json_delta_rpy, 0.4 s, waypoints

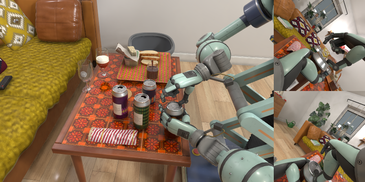R 444 60 169, 38 15 -91, 83 38 41, 39, tips 15 10 113, 15 83 115, 6 44 74, -10 40 66. L 428 22 112, 14 -99 -1, -99 -14 -4, 43, tips 16 -26 123, 21 -100 125, 4 -67 125, -12 -78 121. Camera 508 632 641, 8 -80 -60, -99 -11 1

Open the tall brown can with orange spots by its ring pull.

{"right": {"position": {"x": 3.1, "y": 1.2, "z": 2.9}, "rotation": {"roll": 2.5, "pitch": -5.1, "yaw": -0.4}, "grip": 0.24, "thumb": {"thumb_x": -0.1, "thumb_y": 8.6, "thumb_z": -1.7}, "index": {"index_x": 0.0, "index_y": 0.9, "index_z": 0.7}, "middle": {"middle_x": 0.0, "middle_y": 0.0, "middle_z": -0.6}, "ring": {"ring_x": -0.1, "ring_y": -0.4, "ring_z": 0.7}}, "left": {"position": {"x": -3.9, "y": -3.8, "z": -1.1}, "rotation": {"roll": 0.3, "pitch": -0.4, "yaw": 0.2}, "grip": 0.28, "thumb": {"thumb_x": -1.1, "thumb_y": -6.4, "thumb_z": -1.1}, "index": {"index_x": 0.7, "index_y": 7.9, "index_z": 1.9}, "middle": {"middle_x": 0.2, "middle_y": 2.7, "middle_z": -1.1}, "ring": {"ring_x": 0.0, "ring_y": -0.2, "ring_z": 0.0}}}
